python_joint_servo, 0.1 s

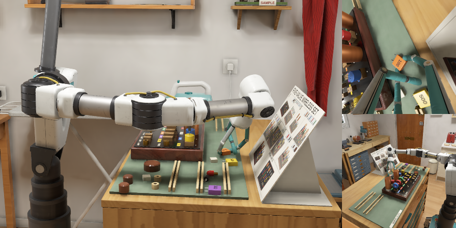R joints 97 21 -85 45 -61 95 -94, 675 -10 33, -27 48 -84, 42 -72 -55, 53, tips 0 54 154, 21 7 204, -22 7 205. Torso joints 238. Base. Camera 610 -1574 527, -8 97 -23, 100 9 1
arm.servo_j([1.685, 0.365, -1.490, 0.780, -1.065, 1.651, -1.647])
arm.gripper.move(0.053)
arm.move_thumb(0.000, 0.054, 0.154)
arm.move_index(0.021, 0.007, 0.204)
arm.move_middle(-0.022, 0.007, 0.205)
torso.move(0.238)
base.move(0.000, 0.000, 0.000)

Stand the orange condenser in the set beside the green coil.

arm.servo_j([1.736, 0.375, -1.491, 0.789, -1.027, 1.674, -1.474])
arm.gripper.move(0.038)
arm.move_thumb(0.000, 0.053, 0.154)
arm.move_index(-0.001, 0.004, 0.199)
arm.move_middle(0.001, 0.004, 0.199)
torso.move(0.239)
